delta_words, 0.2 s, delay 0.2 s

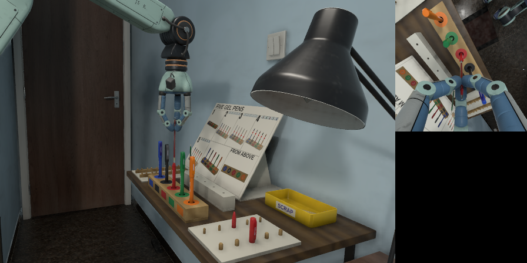R -60 96 818, -1 100 0, -83 -1 56, 1, tips 0 -7 146, 8 4 146, -8 4 146. Base. Camera 309, 0 13 99, 100 -2 0

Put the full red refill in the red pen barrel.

R down 9 near 1 close 1t500506497i494496496m507496496
